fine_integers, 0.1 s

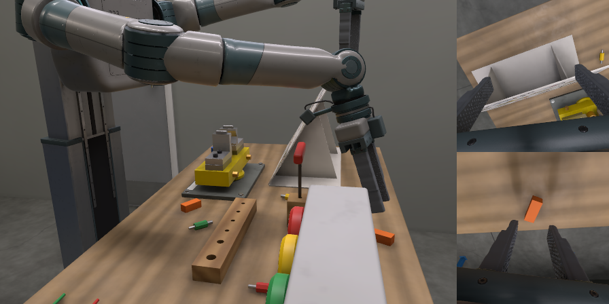R 846 -162 83, 32 -2 -95, 4 100 0, 46. L 706 218 339, 0 0 -100, 0 -100 0, 128. Base. Camera 915 -899 387, -45 85 -27, 89 46 -4
84556,-16198,8289,626,28105,-124,4616,70645,21831,33879,-31407,-14,33,12800,0,0,0

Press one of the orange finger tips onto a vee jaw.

84802,-16312,4806,3165,27466,-665,4616,70641,21837,33873,-31402,-13,36,12800,9,4,2
